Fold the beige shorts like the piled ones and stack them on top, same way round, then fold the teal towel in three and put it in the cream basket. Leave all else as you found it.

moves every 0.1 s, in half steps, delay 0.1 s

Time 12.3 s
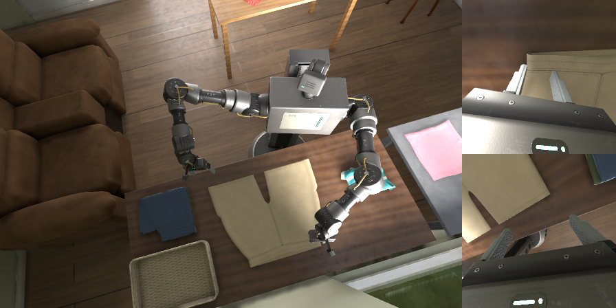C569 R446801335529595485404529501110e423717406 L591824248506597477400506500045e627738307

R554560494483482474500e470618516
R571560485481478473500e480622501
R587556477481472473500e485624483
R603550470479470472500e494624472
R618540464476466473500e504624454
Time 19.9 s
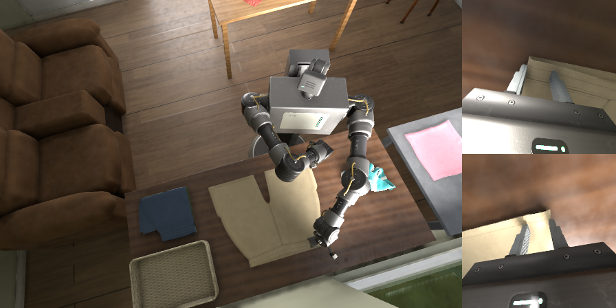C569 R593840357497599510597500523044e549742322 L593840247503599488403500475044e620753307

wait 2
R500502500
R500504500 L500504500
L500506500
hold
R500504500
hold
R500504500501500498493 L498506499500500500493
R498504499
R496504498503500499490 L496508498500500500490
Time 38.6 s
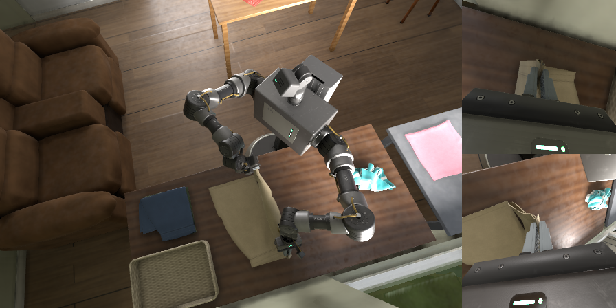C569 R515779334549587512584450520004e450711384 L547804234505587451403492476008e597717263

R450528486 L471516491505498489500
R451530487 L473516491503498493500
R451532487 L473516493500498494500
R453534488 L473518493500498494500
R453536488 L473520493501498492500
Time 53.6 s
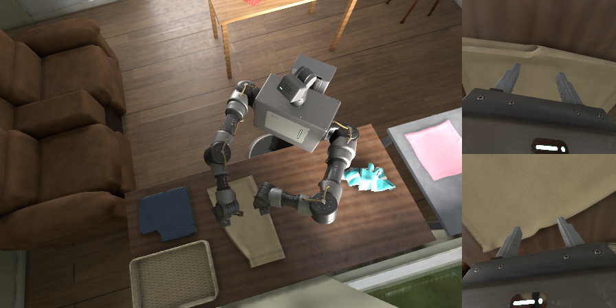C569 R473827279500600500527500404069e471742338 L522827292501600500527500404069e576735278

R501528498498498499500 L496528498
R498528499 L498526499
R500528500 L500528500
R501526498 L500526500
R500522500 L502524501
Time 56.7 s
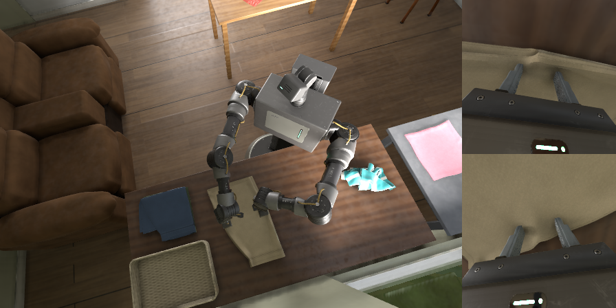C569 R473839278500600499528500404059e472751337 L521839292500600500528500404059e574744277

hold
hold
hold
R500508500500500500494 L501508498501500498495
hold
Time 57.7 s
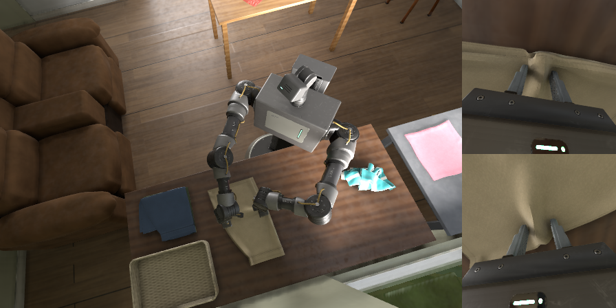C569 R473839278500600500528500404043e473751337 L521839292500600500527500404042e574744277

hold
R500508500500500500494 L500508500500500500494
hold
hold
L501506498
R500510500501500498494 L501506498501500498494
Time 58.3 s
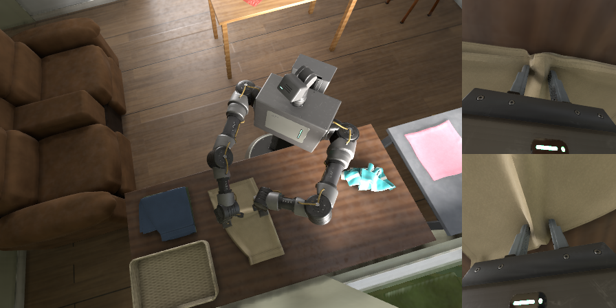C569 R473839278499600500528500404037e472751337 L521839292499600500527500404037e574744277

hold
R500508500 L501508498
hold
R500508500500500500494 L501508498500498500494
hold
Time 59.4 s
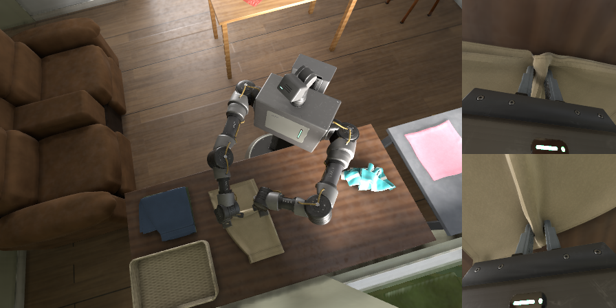C569 R473839278499600500528500404021e473751337 L521839292499600500528500404021e574744277

R500510500501500498493 L501506498501500498493
hold
R498508499
R498508499500500500492 L501508498
R500508500500500500494 L501508498500500500494
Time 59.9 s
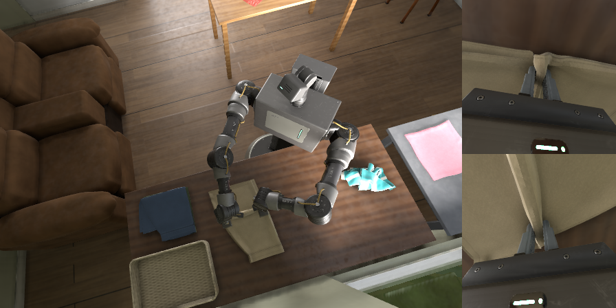C569 R473839278500600500528500404013e472751337 L521839292500600500528500404016e574744278

R499508502
hold
hold
R497508501502500501490 L501506498500500500495
hold
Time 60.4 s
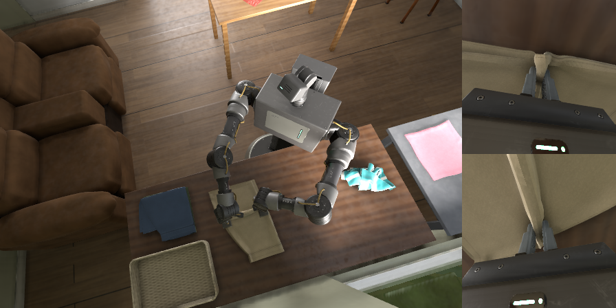C569 R474839278500600499528499404014e472751337 L521839292500600500528500404012e574744277

R500510500 L500508500
R499510502500500500494
R497508501 L500506500501500498495
hold
L500508500
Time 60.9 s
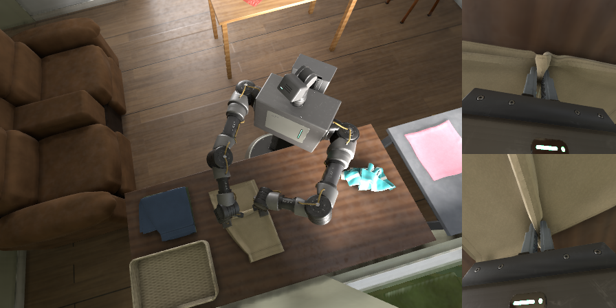C569 R473839278500600499528499404007e472751337 L521839292500600500528500404009e574744278

hold
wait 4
R499506502 L500502500
R497494501e503490499 L500492500e501488498
R498476499e505474498 L500476500e503474499
R500458500e503456499 L500456500e500456500
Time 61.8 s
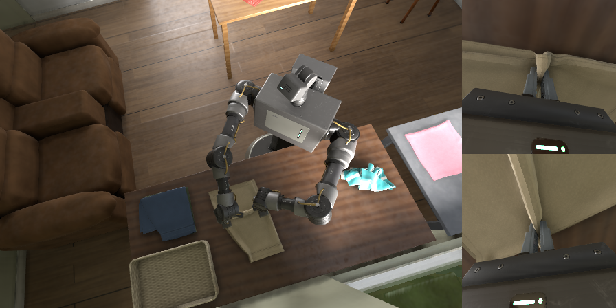C569 R473838278500600500528500404007e472750337 L521838292500600500528500404009e574744278

R501444503e500448500 L501444503e502446501
R499438502e497442501 L501438503e503442499
R500444500e500448500 L500446500e503448499
R498450499e502452501 L500450500e503452499
R500458500e503456499 L502458501e500456500
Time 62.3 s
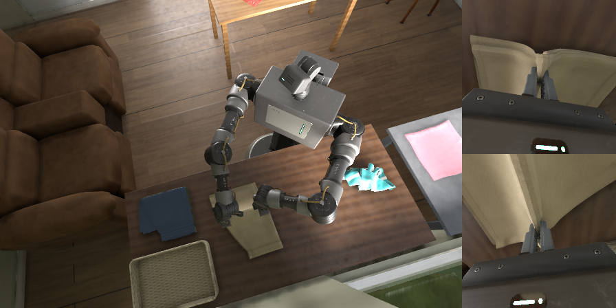C569 R473823278500600500528500404007e472735337 L521823292500600500528500404009e574728277

R499458502e500456500 L502458501e500456500
R499462502e503460499 L502462501e500460500
R500474500e503472499 L500474500e500470500
R500492500
hold
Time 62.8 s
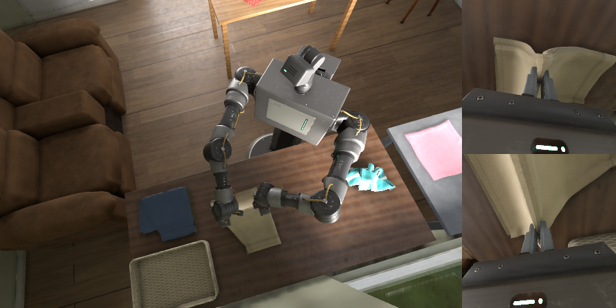C569 R474816278500600500528500404007e472727337 L521815292500600500528500404009e574720278

hold
L499496502
hold
hold
hold
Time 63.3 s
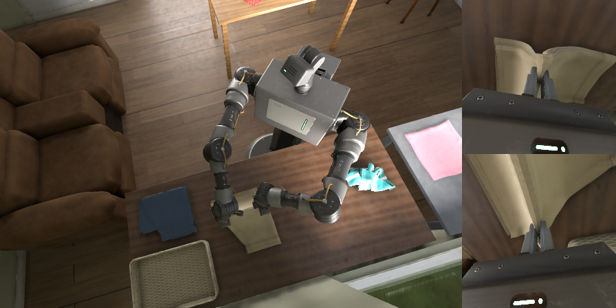C569 R473816278500600500528500404007e472727337 L521815292500600500528500404009e574720278

hold
R500492500 L500492500
R499482502 L502484501
R499472502 L501474503
R501466503 L501466503
R502456501 L501458503
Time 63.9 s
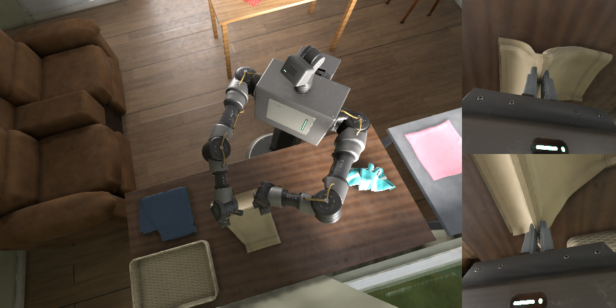C569 R473812278500600500528500404007e471725338 L521812292500600500528500404009e574718278

R500450500 L501450503
R501444503 L501444503e505444509
R501438503 L501440503500500500500e506432513
R502436505e504448506 L503438503e508438512
R502436505e506446507 L503438503
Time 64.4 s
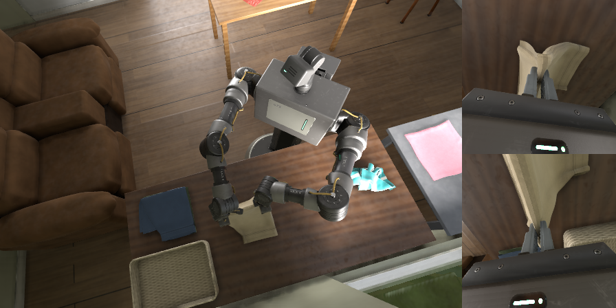C569 R474797278500600500528500404007e470713339 L521796292500600500528500404009e576704280

R502434505500502500500e500448511 L504436502500502500500
R502434505498506499500e494450515 L504434502498506499500
R500432511496508498500e487442521 L504430500496508498500e509436521
R500430515496508498500e483442526 L506432502494508498500e508430527
R503434519496508498500e482446527 L507436503494508498500e511440526
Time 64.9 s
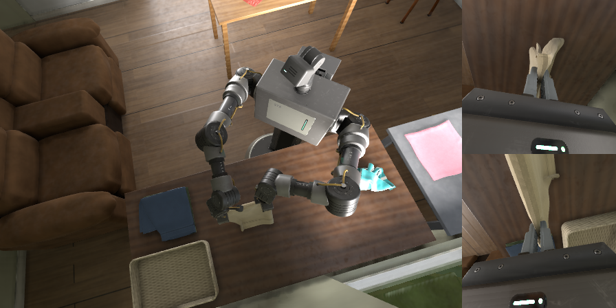C569 R474781280500600498524498403007e469702342 L522781292500600498524498403009e579693282

R503442519496510498500e484448530 L507442503496510498500
R503452519496512500500 L505452498496512498500
R503460519496514500500 L504460495496514500500
R503466520496518498500 L502466494496518500500
R501472524496520498500e481470527 L503470493496520500500
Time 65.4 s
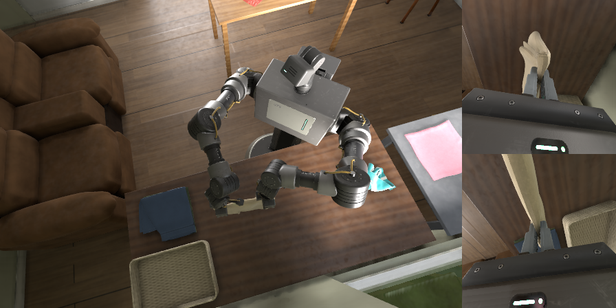C569 R475768285500600494514494401007e464690349 L523768292500600494513494401009e581681287

R503474525496522500500e480468529 L505474489494522500500
R504476527496522500500e478474528 L505476487494522500500
R503478525496522500500 L505478487496522500500
R502482527496520498500e481480525 L503482486496522498500
R503484525496520498500e485476526 L502484486496522498500
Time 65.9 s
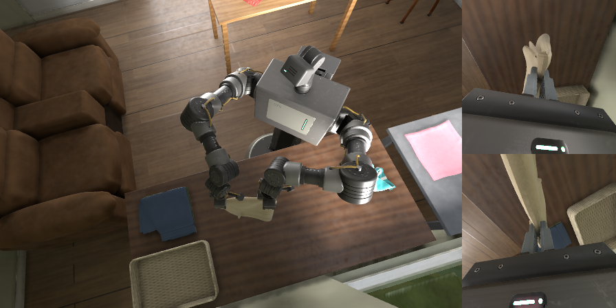C569 R475762292499599489493489401007e457682358 L524762289498599489492489401009e585676290

R505486526496522498500e487480523 L502486486496522500500
R505488526497522501500 L503488488496520500500
R507490525497522501500 L502492490496522500500
R507492525497522501500 L500492489496522500500
R507494525497522501500 L498492488497522501500
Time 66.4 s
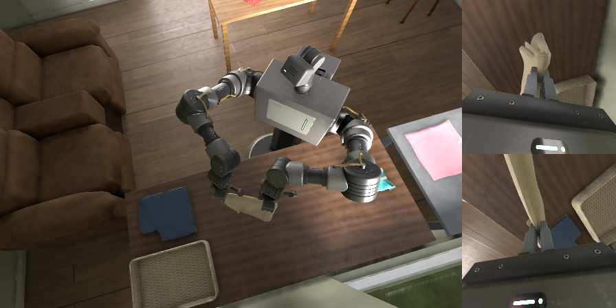C569 R477759297496599487475487404007e455679362 L524759286496599487475486404009e586674290

R510494523497520501500e498484514 L498492488497522501500
R510494523497520501500e504476517 L498494488497520501500
R511494522497520501500e503478514 L497494490497518501500
R510494519497518501500 L497494492497516501500
R507496516497514501500 L497496492497514501500
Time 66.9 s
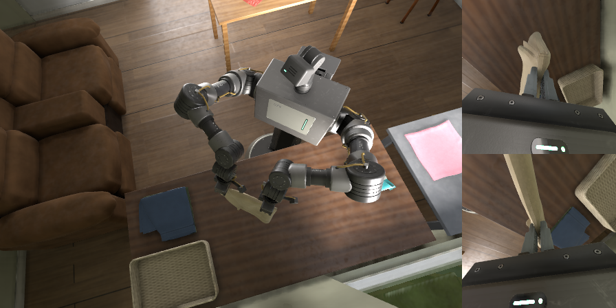C569 R479758304492599485457483411007e454675366 L524758283493599485457484411009e588673290

R506498513500510500500 L498498495497512501500
R504500510500508500500 L499500497497510501500
R504500506500506500500 L501500498
L501498498500504500500
hold
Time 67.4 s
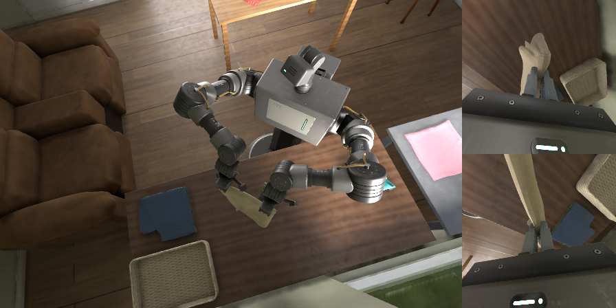C569 R480758306491598485451483414007e454675366 L523758282491598485452482414009e589673290

hold
hold
hold
hold
hold
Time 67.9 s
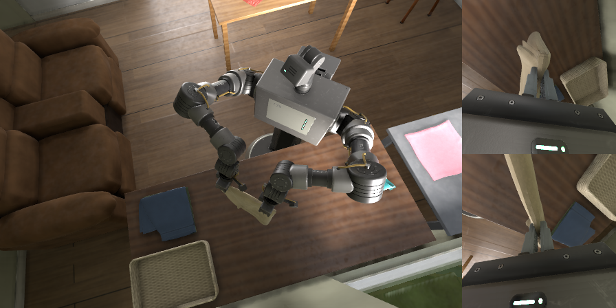C569 R480758306491599485451483414007e454675366 L523758281491598485451482415009e589673290

hold
hold
hold
hold
hold
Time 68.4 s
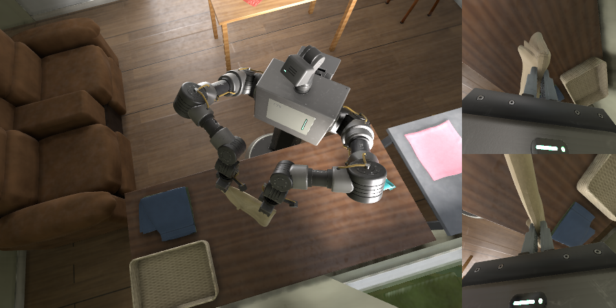C569 R480758305491599485451483414007e454675366 L523758281491598485451482415009e589673290

hold
hold
hold
hold
hold
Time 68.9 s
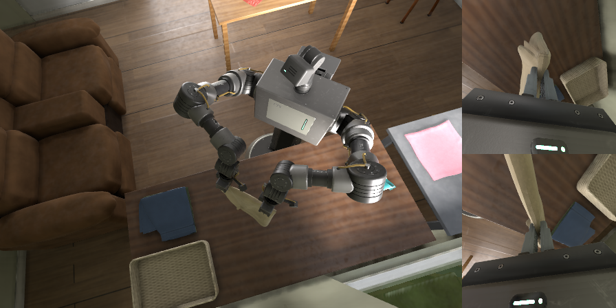C569 R480758305491599485451483414007e454675366 L523758281491598485451482415009e589673290

hold
hold
hold
hold
hold
hold
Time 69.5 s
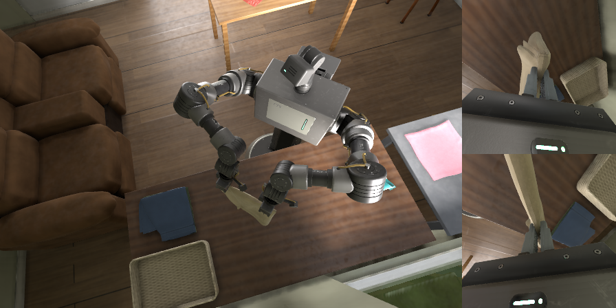C569 R480758305491599485451483414007e454675366 L523758281491598485451482415009e589673290

B494500494
B480500482
R501496507 B465501467
R502492516497502501500 L502492516 B453502455
R504490521 B446503449
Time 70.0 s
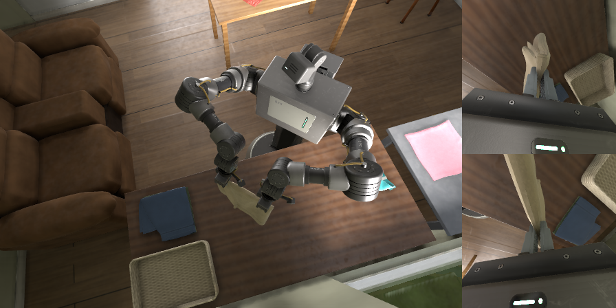C569 R479759315491599487447484417007e456675379 L520759288490599486447483417009e588673296

B444503448
B448502453
B458501462
B472501474
B488500487
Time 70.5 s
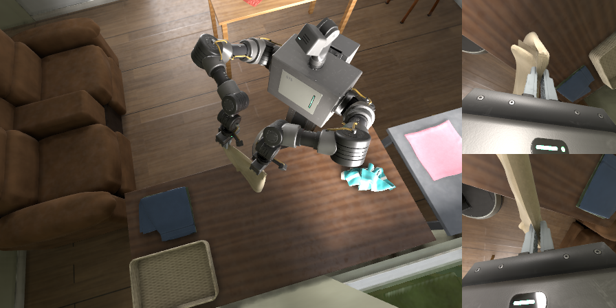C569 R480757358488598487433482428007e467675422 L516757324487598487433482428009e582673316

R496502494 L498502495 B498500493
B501500485
B500500472
R500498506 L498496504 B500500460
L498494510 B500500449
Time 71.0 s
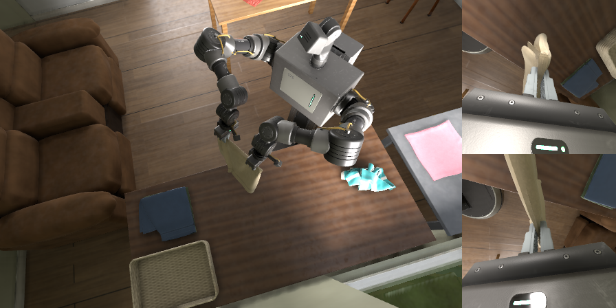C569 R477758365487599489428483432007e469675431 L511758329487598489428483432008e577673319

B500500440
B500500433
R498500499 L498500499 B500500428
B500500423
B500500421
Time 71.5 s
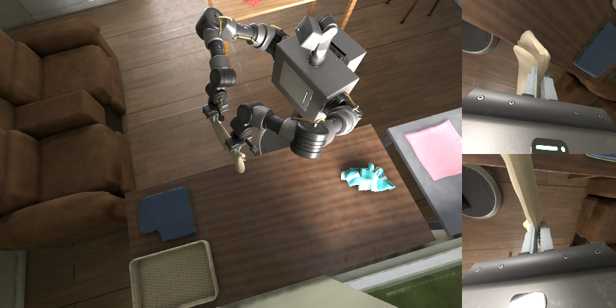C569 R463758394485598491415483450007e470675460 L488758351485598492415482450008e550673326

R502498505 B500500421
B500500423
B500500426
B500500430
B500500439
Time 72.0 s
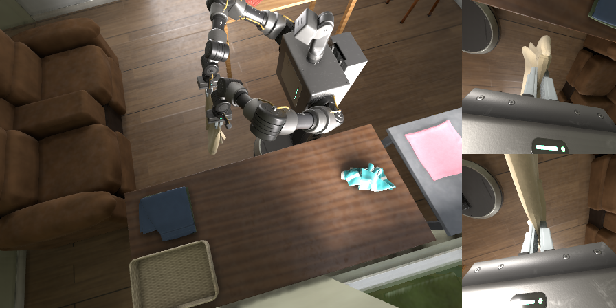C569 R455758436483598496404483479007e484675500 L466758389483598497404482479008e514673347

B500500445
R501498498 B500500455
L502500496 B500500467
R502498496 B500500479
L502500494 B500500490
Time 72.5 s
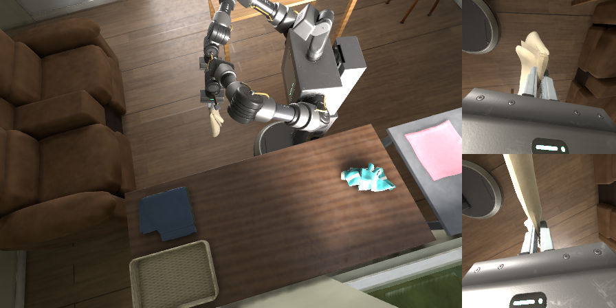C569 R456758459483598499402482495007e493675514 L459758410482598499402482495008e502673358

R500498494 L502498494 B502500497
B506500500
B512500501
B517500501
B522500500
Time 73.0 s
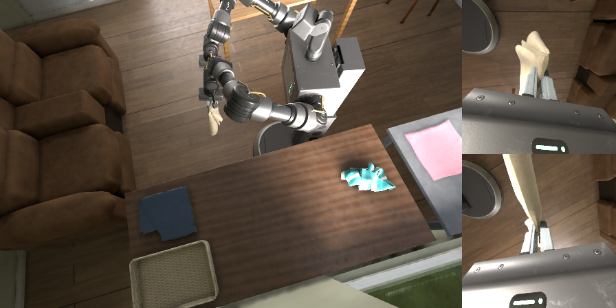C569 R455757460482598500402482497007e492675515 L457757411482598500402482497008e498673359

B527500500
B533500500
B537500500
B541500500
B545500500
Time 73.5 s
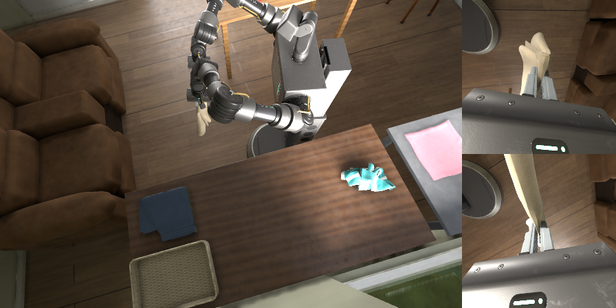C569 R439757460482598500402482497007e476675514 L441758411482598500402482497008e482673359

B550500500
B555500500
B557500500
B560500500
B565500500
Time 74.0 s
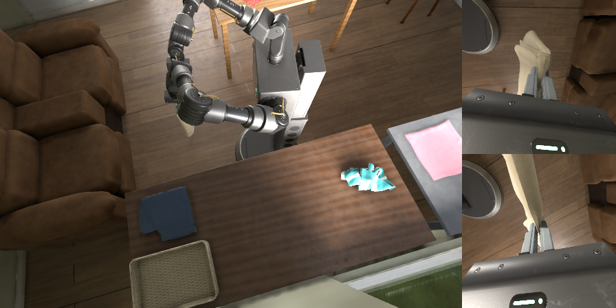C569 R408758459483598500402483497007e442675513 L410758410482598500402482497008e448673358

B566500500
B568500500
B570500500
B573500500
B574500500
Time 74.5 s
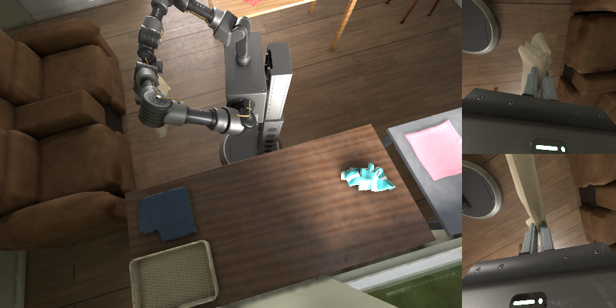C569 R375758458482598500402482497007e413675512 L378758409482598500402482497008e419673357

B574501500
B575501500
B576500499
B575500498
B575500500
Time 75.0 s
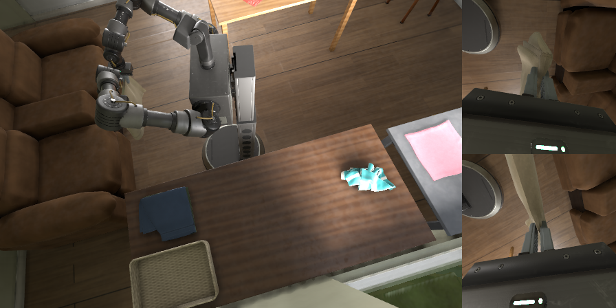C569 R331758456483598500402483497007e365675511 L333758407482598500402482497008e371673355

B573500500
B572500499
B569500500
B568500500
B566500500
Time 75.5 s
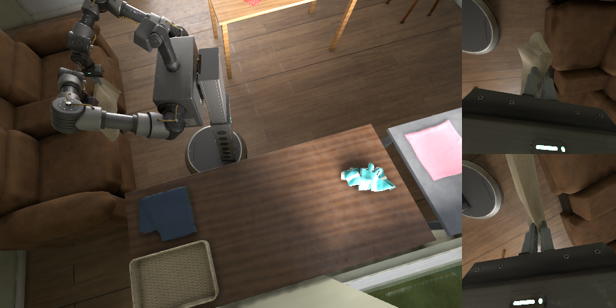C569 R296758455483598500402483497007e334675510 L298758406482598500402482497008e340673354

B563500500
B560500500
B557500500
B553500500
B549500500
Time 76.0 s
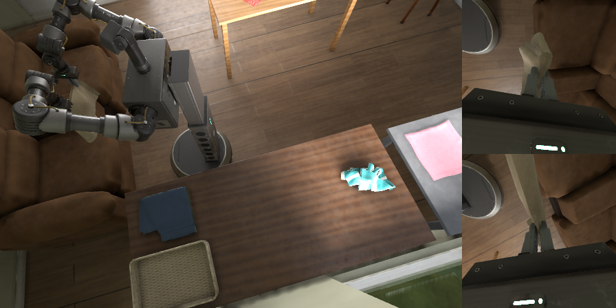C569 R260758454483598500402483497007e295675508 L262758405482598500402482497008e301673353

B544500500
B539500500
B535500500
B530500500
B525500500
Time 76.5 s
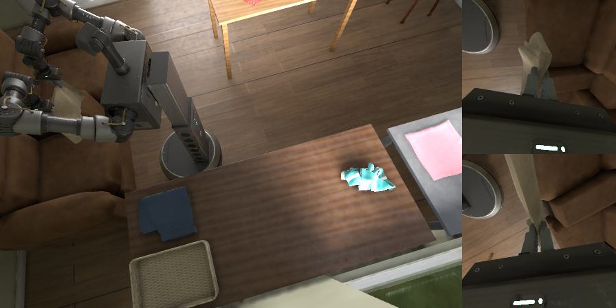C569 R240758453483598500402483497007e278675508 L242758404482598500402482497008e284673352

B520500500
B515500500
B510500500
hold
B501500503
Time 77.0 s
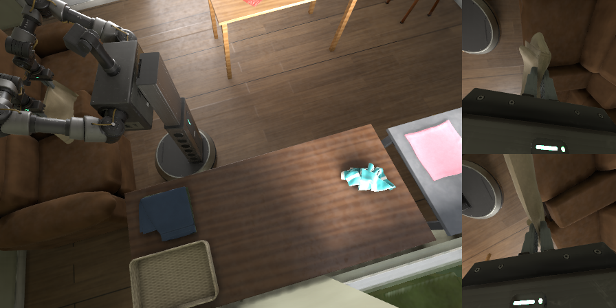C569 R230758453483598500402483497007e268675508 L232758404482598500402482497008e274673352

B500500508
B500500515
B500500521
L500500496 B500500528
B500500533
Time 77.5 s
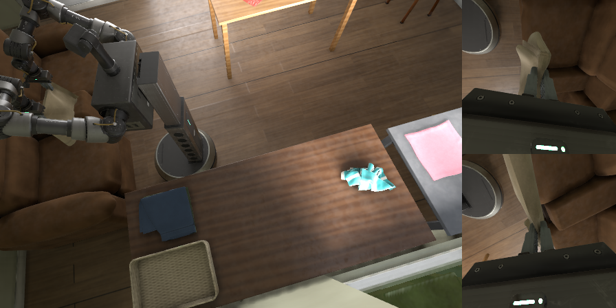C569 R229758448482598499402482493007e265675504 L233758399482598499402482493008e277673349

B499500539
R503498499 B499500544
R503498499500498500500 B500500551
B501500556
R499500497 L502500496500498500500 B500500560
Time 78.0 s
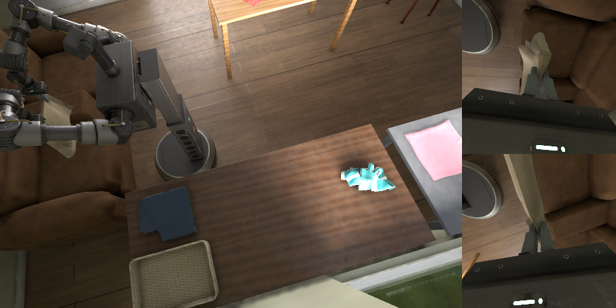C569 R229758424483598496405483476007e253675483 L241758377483598496404482476008e295673333

B500500564
B500500568
B500500572
R503498499 B500500576
B500500579
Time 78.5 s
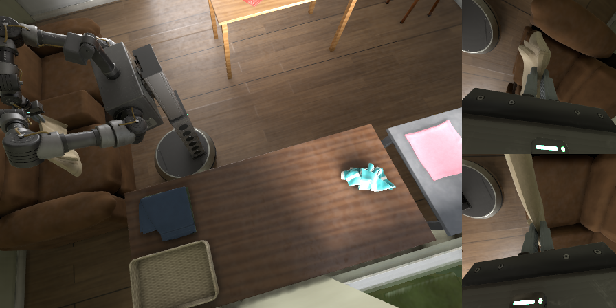C569 R235758390485598492414483452007e243675452 L259758347484598492414482453008e323673318

L501498498 B500500582
B500500582
B500500583
B500500584
B500500586
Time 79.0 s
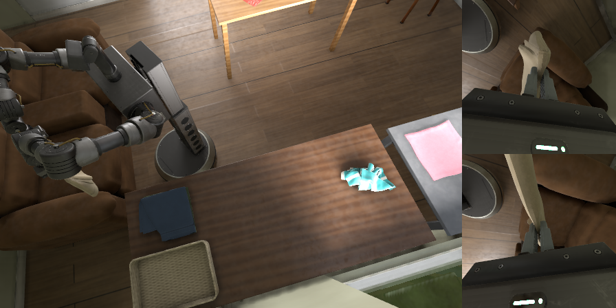C569 R252758355488598488430483431007e242675421 L287758321487598488430482431008e352673311

B500500587
B500500586
B500500586
B500501584
B500501582
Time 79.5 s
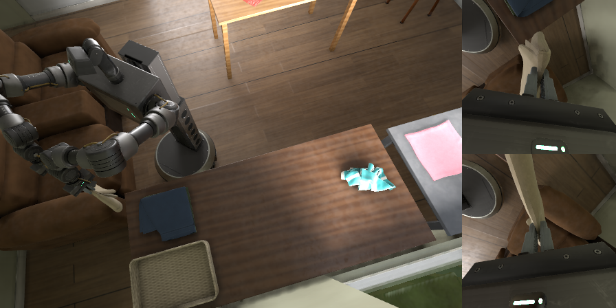C569 R282758324492599485456483412007e252675383 L326758302492598484456482412008e391673313

B500501580
B500501578
B500501574
B500501570
B500501566
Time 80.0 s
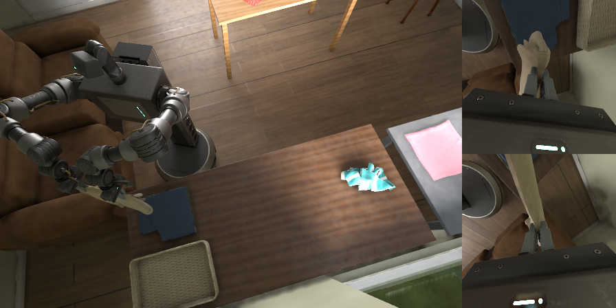C569 R320758303497598483486483403007e275675348 L369758296497598483486482403008e430673329

B499501561
L497498501 B499501557
R497498503 B500501552
B500501546
B500501540
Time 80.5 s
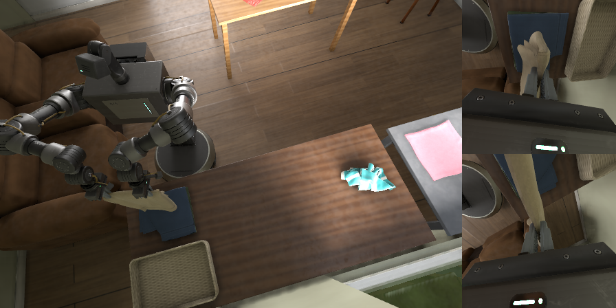C569 R347758297501598483505483402007e291675334 L396758300500598482505482402008e447673342

B500501535
L497498501 B500501529
B499501523
B499501517
R496498500 L497498501 B500501510
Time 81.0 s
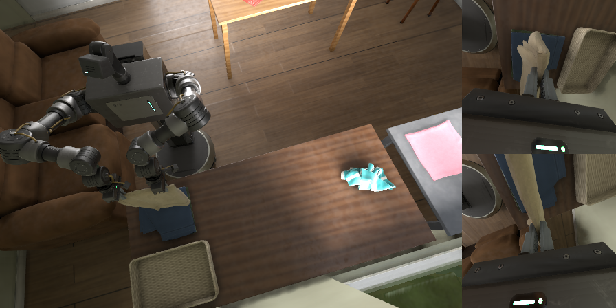C569 R363758296503598483517483403007e304675325 L412758304503598482517482403008e457673353

hold
hold
hold
hold
hold
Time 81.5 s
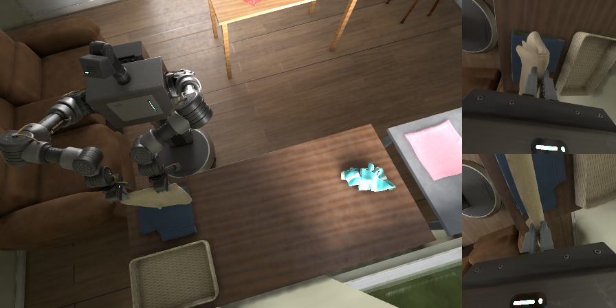C569 R365758295503598483519483403007e305675324 L413758305503598483519482403008e458673355

hold
hold
B500500500
hold
hold
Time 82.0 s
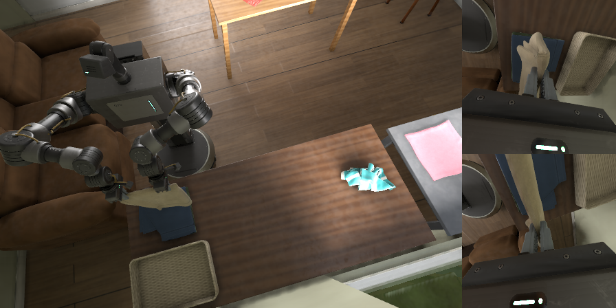C569 R365758296503598483519483403007e305675324 L413758305503598483519482403008e458673355

hold
hold
hold
hold
hold
